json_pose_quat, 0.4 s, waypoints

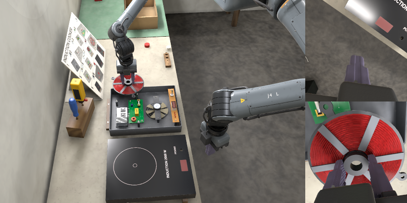R 370 -191 867, -1 -1 -100, 97 -24 -1, 39. L 220 401 1014, 0 0 -100, 17 -99 0, 0. Base. Camera 595 902 1900, -21 -65 -73, -95 31 0
{"right": {"position": [0.370, -0.191, 0.867], "rotation": [0.001, -0.786, -0.618, 0.005], "gripper": 0.039}, "left": {"position": [0.220, 0.401, 1.014], "rotation": [0.001, -0.996, -0.085, -0.001], "gripper": 0.000}, "base": [0.000, 0.000, 0.000]}

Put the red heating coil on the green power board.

{"right": {"position": [0.381, -0.095, 0.870], "rotation": [-0.003, -0.788, -0.615, 0.001], "gripper": 0.030}, "left": {"rotation": [-0.003, -0.997, -0.081, -0.004]}}
